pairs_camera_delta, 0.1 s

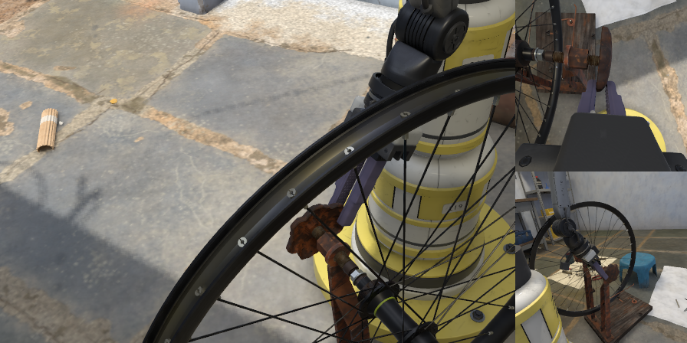R 104 48 668, -32 83 45, -49 -55 67, 12. Camera 928, -8 -74 -67

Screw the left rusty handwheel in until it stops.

position x=-11 y=-8 z=-14 rotation rx=+4.0 ry=+4.8 rz=-5.7 grip=-3
